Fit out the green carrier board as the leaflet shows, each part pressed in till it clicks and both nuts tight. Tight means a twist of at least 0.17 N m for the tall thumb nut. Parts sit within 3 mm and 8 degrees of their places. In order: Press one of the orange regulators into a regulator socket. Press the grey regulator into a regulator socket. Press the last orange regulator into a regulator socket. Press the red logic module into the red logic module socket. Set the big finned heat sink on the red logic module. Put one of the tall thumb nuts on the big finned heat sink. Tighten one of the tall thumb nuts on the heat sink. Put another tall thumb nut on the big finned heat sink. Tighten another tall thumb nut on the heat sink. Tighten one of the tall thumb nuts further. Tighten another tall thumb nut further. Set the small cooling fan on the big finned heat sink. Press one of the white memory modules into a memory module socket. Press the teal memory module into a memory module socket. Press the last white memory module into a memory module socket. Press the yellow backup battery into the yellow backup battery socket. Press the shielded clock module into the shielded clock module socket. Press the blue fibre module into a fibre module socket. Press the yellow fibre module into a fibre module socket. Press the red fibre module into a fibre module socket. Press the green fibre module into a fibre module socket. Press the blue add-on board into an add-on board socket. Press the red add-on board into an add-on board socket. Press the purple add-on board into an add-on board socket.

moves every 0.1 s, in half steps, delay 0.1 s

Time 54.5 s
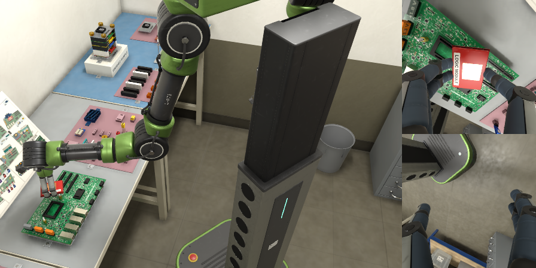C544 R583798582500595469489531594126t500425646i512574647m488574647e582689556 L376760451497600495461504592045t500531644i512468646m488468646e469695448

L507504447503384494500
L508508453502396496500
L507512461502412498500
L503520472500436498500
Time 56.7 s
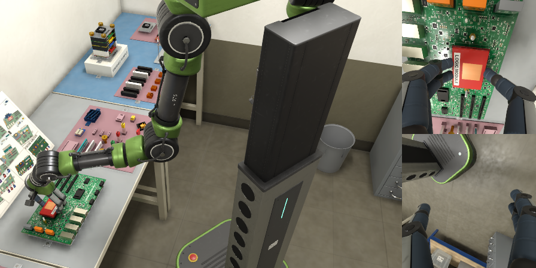C544 R583798582500595469489531594126t500425646i512574647m488574647e582689556 L377769439505600499403505523045t500531644i512469646m488468646e476696448

L500508500
L502510498
L502510498
L502508498
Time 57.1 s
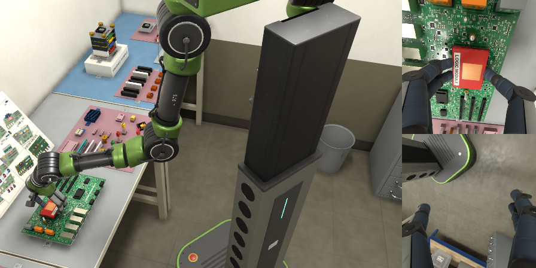C544 R583798582500595469489531594126t500425646i512574647m488574647e582689556 L377770439504600499403504523045t500531644i512469646m488468646e476696448

L502506500
L502504500
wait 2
L502508498
L502516498
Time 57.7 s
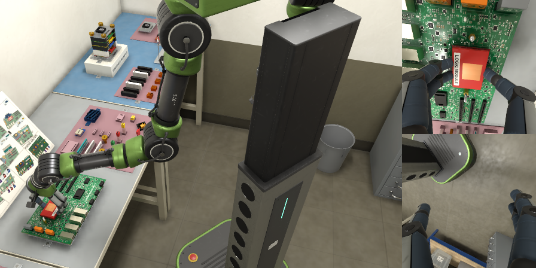C544 R583798582500595469489531594126t500425646i512574647m488574647e582689556 L377771439504600499403504523045t500531644i512469646m488468646e475696448

L502522498
L502528500
L502532500t500465485i500530490m500530490
L502534498
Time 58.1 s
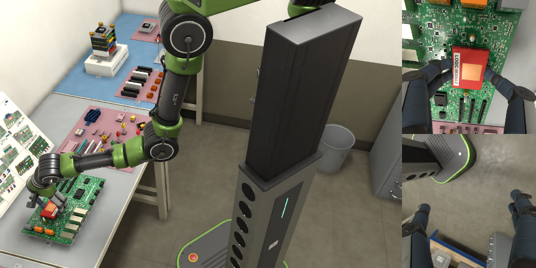C544 R584798582500595468489531594126t500425646i512574647m488574647e582689556 L377772439503600499403503523045t500531644i512468646m488468646e475696448

hold
hold
hold
L504518498t500483495i500517497m500517497
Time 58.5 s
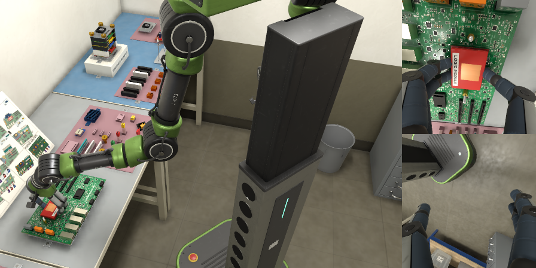C544 R584798582500595468489531594126t500425646i512574647m488574647e582689556 L377772439503600499403504523045t500529643i512467646m488467646e474696448

L504508498t500501500i500501500m500501500
L504502498t500501500i500499500m500499500
L504494498t500502500i500497500m500497500
L504476500t500503500i500497500m500497500
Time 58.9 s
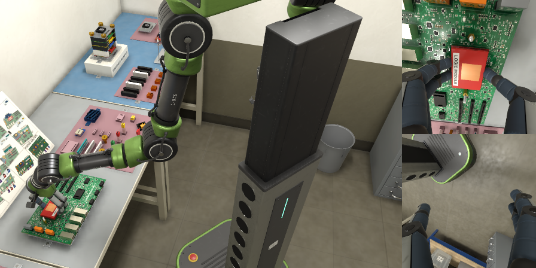C544 R583798582500595469489531594126t500425646i512574647m488574647e582689556 L377772439504600499403504523049t500532643i512465646m488465646e475696448

L502454500t500509501i500493500m500493500
L494434505t500513502i500491501m500491501
L489424509
L485432511
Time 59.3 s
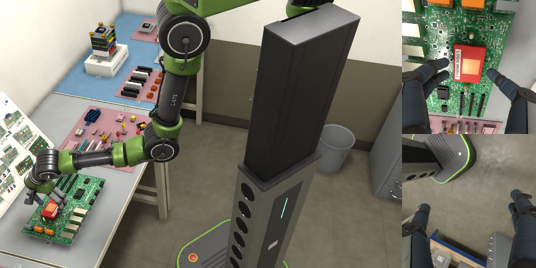C544 R583798582500595469489531594126t500425646i512574647m488574647e582689556 L377766440504600499403504523064t500540644i512459646m488459646e476696449

L487450511
L493472507
hold
hold
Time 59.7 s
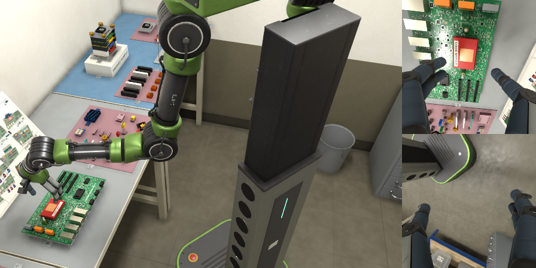C544 R583798582500595469489531594126t500425646i512574647m488574647e582689556 L374756442504600499403504523073t500546645i512455647m488455647e475696449

L502498498
hold
hold
B503496500
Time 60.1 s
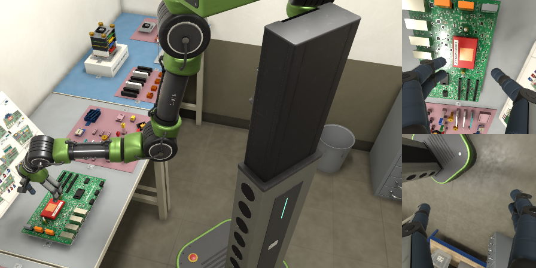C544 R583798582500595469489531594126t500425646i512574647m488574647e582689556 L374756442504600499403504523073t500546645i512455647m488455647e475696449

B508491500
B514484500
B519477500
B525470500
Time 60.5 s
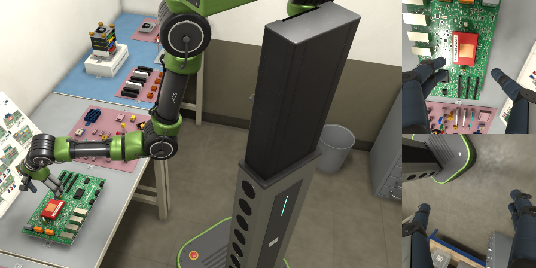C544 R584797586500595469489531594126t500425646i512574647m488574647e583689560 L375756445504600500403504523073t500546645i512455647m488455647e476696453

B529465499
B533461499
B537456500
B540453500
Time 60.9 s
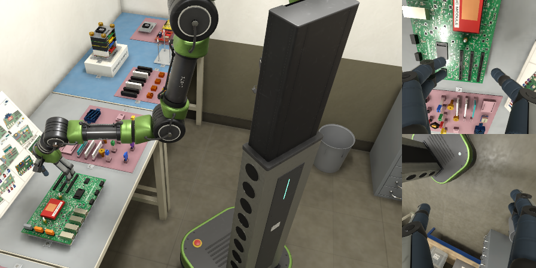C544 R589798605500595469489531594126t500425646i512574647m488574647e588689579 L380756465504600499403504523073t500546645i512455647m488455647e481696472

B542450499
B544448499
B546446500
B546446500
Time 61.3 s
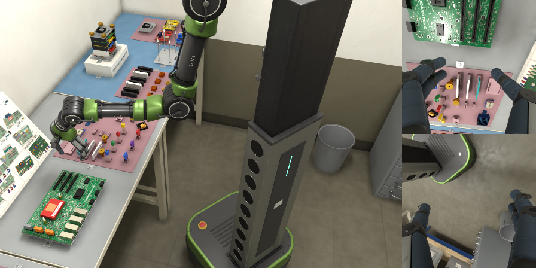C544 R596798632500595469489531594126t500425646i512574647m488574647e595689606 L387756492504600499403504524073t500546645i512455647m488455647e487696499

B545447499
B543448499
B542450500
B539453500
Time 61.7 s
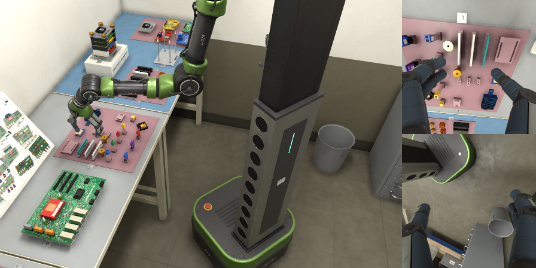C544 R603798662500595468489531594126t500425646i512574647m488574647e602689635 L394756523504600499403504524073t500546645i512455647m488455647e495696529

B536457500
B532462499
B528467500
B523473500
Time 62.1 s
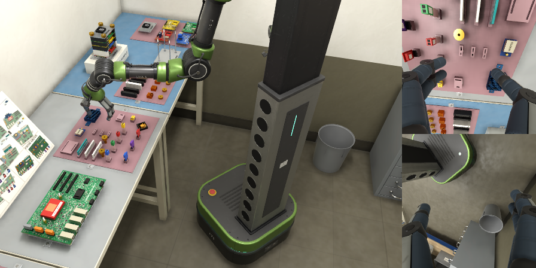C544 R610798686500595468489531594126t500425646i512574647m488574647e609689659 L401755547504600499403504524073t500546645i512455647m488455647e501696553

B518479500
B513485499
B507491500
hold
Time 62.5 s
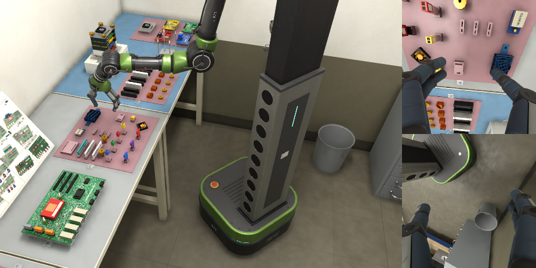C544 R613798699500595468489532594126t500425646i512574647m488574647e612689671 L404755559504600499403504524073t500546645i512455647m488455647e504696565

hold
hold
hold
hold
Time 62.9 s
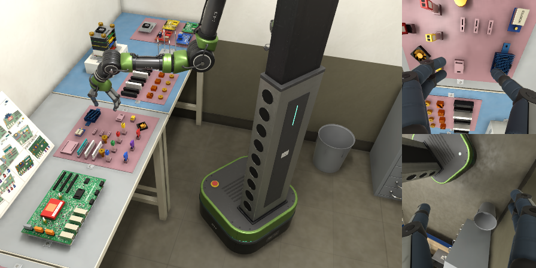C544 R613798699500595469489531594126t500425646i512574647m488574647e612689672 L404756559504600499403504524073t500546645i512455647m488455647e504696566

hold
hold
hold
hold
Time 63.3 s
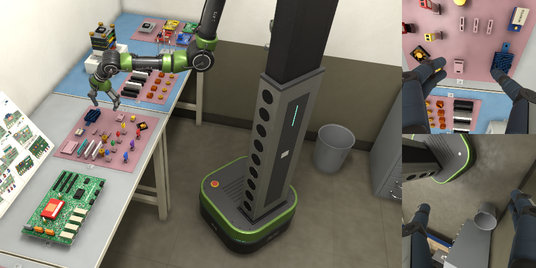C544 R613798699500595469489531594126t500425646i512574647m488574647e612689673 L404756560504600499403504524073t500546645i512455647m488455647e504696566

L486504505
L467512515
L440524530500500498500
L423536539
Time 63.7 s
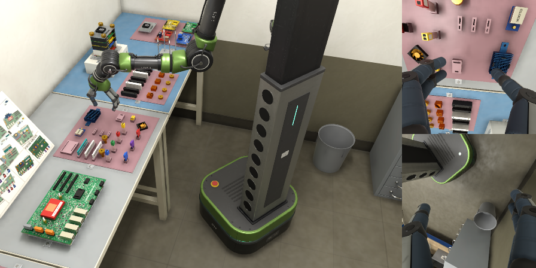C544 R613798699500595469489531594126t500425646i512574647m488574647e612689673 L401756561504600499403504524073t500546645i512455647m488455647e502696566

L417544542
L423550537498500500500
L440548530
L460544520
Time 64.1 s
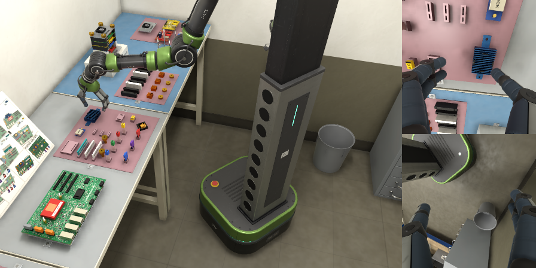C544 R613798699500595469489531594126t500425646i512574647m488574647e612689673 L388764568506600499403506524073t500546645i512455647m488455647e487691567

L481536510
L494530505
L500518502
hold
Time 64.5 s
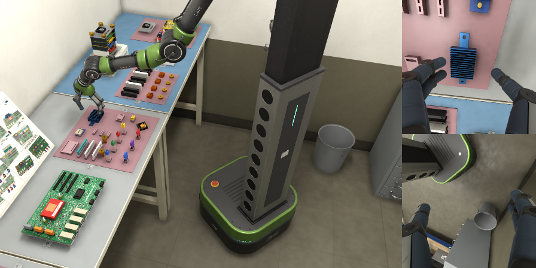C544 R613798699500595469489531594126t500425646i512574647m488574647e612689672 L382771571505600498403506524073t500546645i512455647m488455647e478687568

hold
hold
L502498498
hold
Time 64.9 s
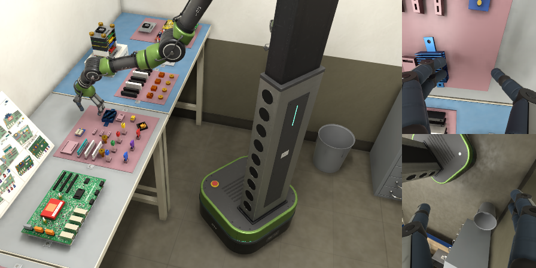C544 R613798699500595469489531594126t500425646i512574647m488574647e612689672 L382773571505600498403505524073t500546645i512455647m488455647e478686568

L502496498500502500500t500502501i500498500m500498500
L504490500500512500500
L506482499500528500500t500501500
L510480499500552500500
L514478499500574498500
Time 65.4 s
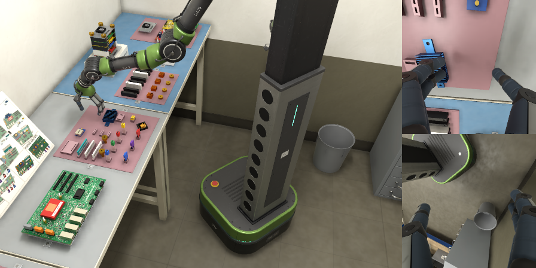C544 R613798699500595469489531594126t500425646i512574647m488574647e612689672 L382771571505600498405506530076t500547646i512454647m488454647e478687568

L518482498500596498500
L518482500500612500500
L518486500500622500500
L518486500500626500500
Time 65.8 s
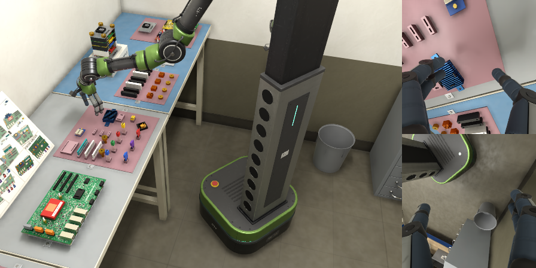C544 R613798699500595469489531594126t500425646i512574647m488574647e612689672 L385768571504600494433507574076t500547645i512454647m488454647e477686566

L520488500500628498500
L522490498500630498500
L522492498500630498500
L522494500500628496500
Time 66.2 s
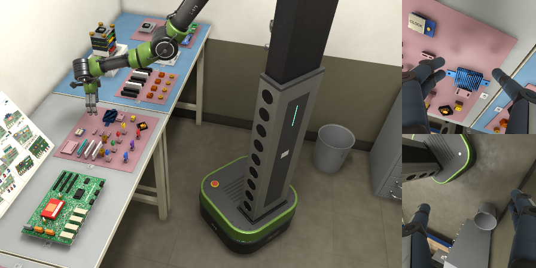C544 R613798699500595469489531594126t500425646i512574647m488574647e612689673 L388767571499600492505508600076t500547645i512454647m488454647e469681564

L522494500500628496500
L522494500500628496500
L524494500500630496500
L524494500498628496500
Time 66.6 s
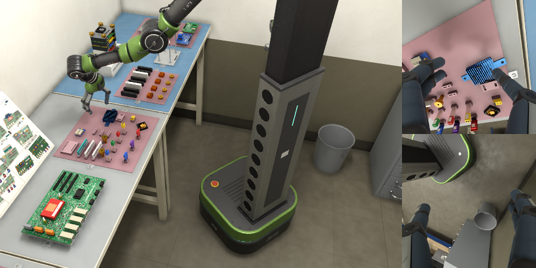C544 R613798699500595469489531594126t500425646i512574647m488574647e612689672 L391766571495600494574508567076t500547645i512454647m488454647e461675566

L524496500498628496500
L522498500498628496500
L522500502498628496500
L524502500498628496500
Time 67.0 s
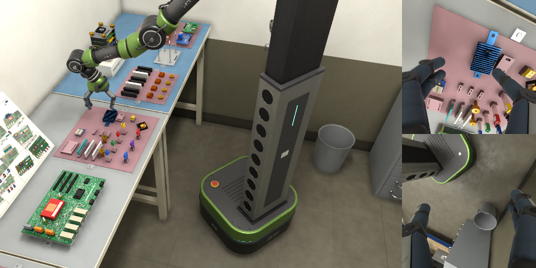C544 R613798699500595469489531594126t500425646i512574647m488574647e612689672 L395766571493600498600507495076t500547645i512454647m488454647e460674570

L524502500498628496500
L524504500498628496500
L522506500496626496500
L522510498496622496500
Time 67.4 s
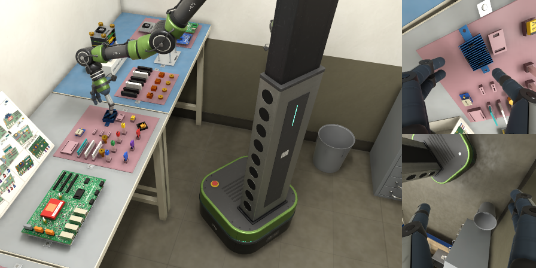C544 R613798699500595469489531594126t500425646i512574647m488574647e612689672 L398767571495600502567505426076t500547645i512454647m488454647e471682574

L518512498496608496500
L516514499498588496500
L512520499498562498500
L508522499500540498500
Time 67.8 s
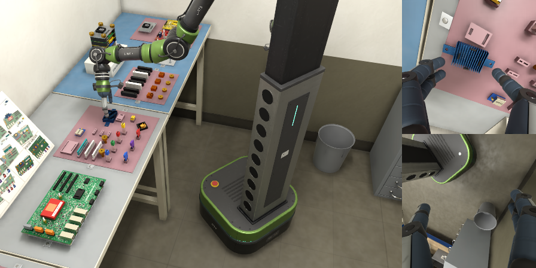C544 R613798699500595469489531594126t500425646i512574647m488574647e612689672 L401769571499600502506502400076t500547645i512454647m488454647e483689575

L506518499500520500500
hold
L502502500
hold
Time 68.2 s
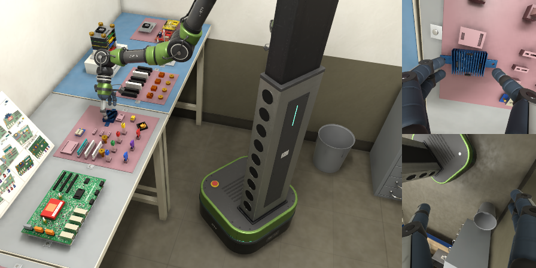C544 R613798699500595469489531594126t500425646i512574647m488574647e612689672 L403772571500600501488501401076t500547645i512454647m488454647e486690574

hold
L500506500
L500514500
L500522500
L502524498
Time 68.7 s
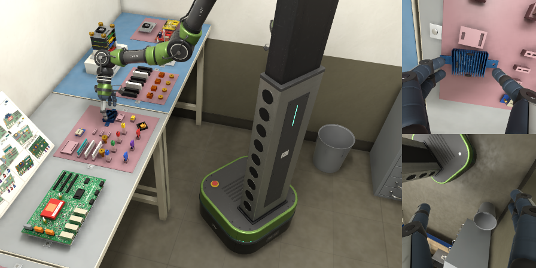C544 R613798699500595469489531594126t500425646i512574647m488574647e612689672 L402773571500600502488502401076t500547645i512454647m488454647e485690574

L502524498
L502520498
L502514500
hold
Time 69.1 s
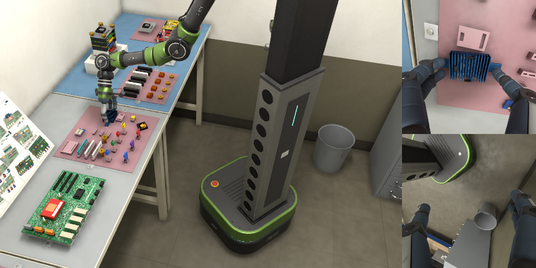C544 R613798699500595469489531594126t500425646i512574647m488574647e612689672 L402778571500600502488502401076t500547645i512454647m488454647e484689575

hold
L502498498
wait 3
Lt500491500i500508500m500508500
Lt500497500i500501500m500501500
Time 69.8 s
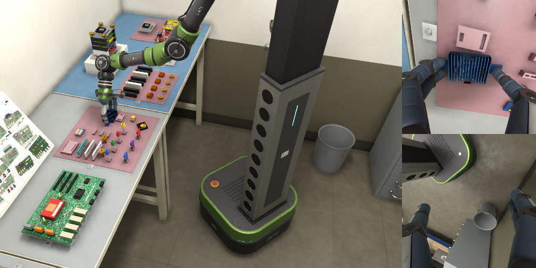C544 R613798699500595469489531594126t500425646i512574647m488574647e612689672 L402778571500600502488502401076t500547645i512454647m488454647e483689575

L502500500t500491500i500507500m500506500
Lt500495500m500505500
Lt500495500
Lt500498500i500502500m500501500
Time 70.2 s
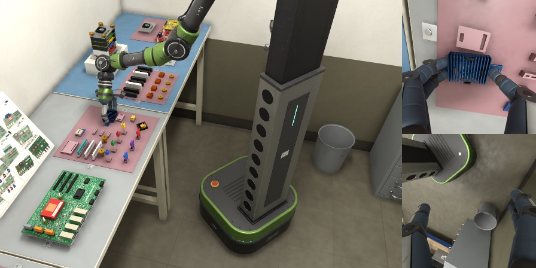C544 R613798699500595469489531594126t500425646i512574647m488574647e612689672 L402779571500600502488502401062t500539645i512460647m488460647e483689575

Lt500490499i500507499m500507499
Lt500482496i500513498m500513498
Lt500479495i500516497m500516497
hold
Lt500480496i500518498m500517498
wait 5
L502496498
hold
L502486498
L502470500
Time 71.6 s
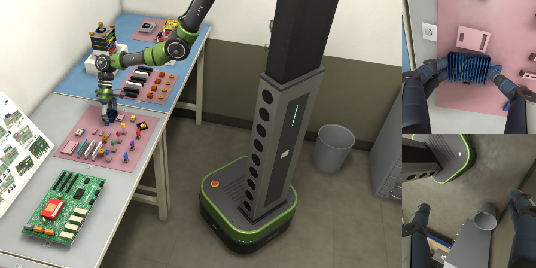C544 R613798699500595469489531594126t500425646i512574647m488574647e612689672 L402778571500600502488502401060t500537645i512460647m488460647e483689575

L500452500
L500440500
L484442503500506500500
L455456508500514500500
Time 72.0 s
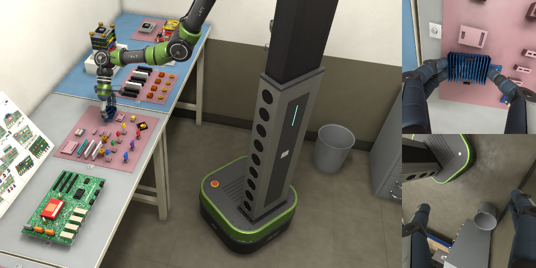C544 R613798699500595469489531594126t500425646i512574647m488574647e612689672 L402772571500600502488502401060t500537645i512460647m488460647e486690574

L437480512500518500500
L441508511500516500500
L461528508500512500500
L480536504
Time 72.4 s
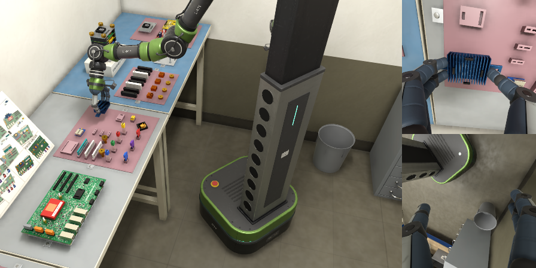C544 R613798699500595469489531594126t500425646i512574647m488574647e612689673 L393767573500600501480501402060t500537645i512460647m488460647e479687576

L494536501
L502534498
L504526498
hold
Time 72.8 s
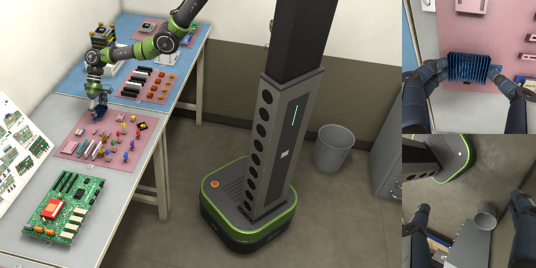C544 R613798699500595469489531594126t500425646i512574647m488574647e612689672 L390774574501600501477501403060t500537645i512460647m488460647e473683577

L502504500
hold
hold
hold
